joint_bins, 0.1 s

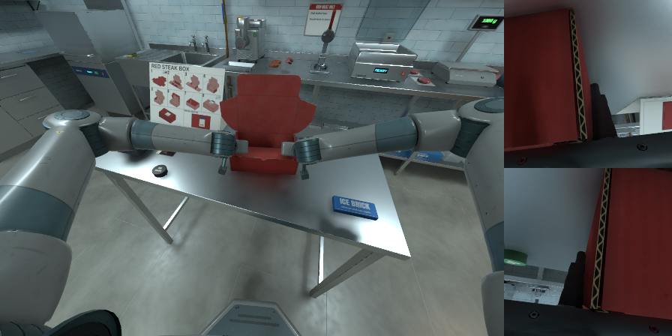R joints 97 31 -115 115 -149 72 -75, 729 -128 28, 80 -1 -60, 1 100 0, 10. L joints 89 33 -102 114 32 -76 94, 723 122 21, 76 -1 -65, 1 100 -1, 9. Torso joints 660. Base. Head 4 45. Camera 133 7 488, 71 5 -70, 8 -100 0

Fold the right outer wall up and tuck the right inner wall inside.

127 128 128 127 127 128 128 16 128 128 128 128 128 128 128 17 128 128 128 128 128 128
